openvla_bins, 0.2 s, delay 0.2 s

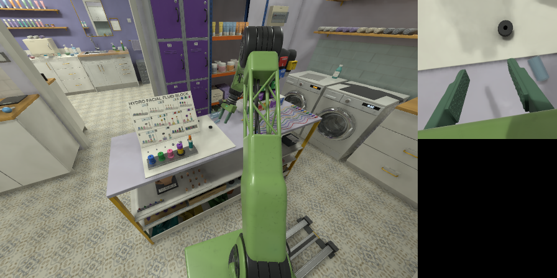R 102 -139 1049, -37 84 40, -53 -55 65, 62. Base. Head -16 40. Camera 1495, 0 -77 -64

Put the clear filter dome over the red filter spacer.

119 102 152 128 128 128 152 128 128 128 128 128
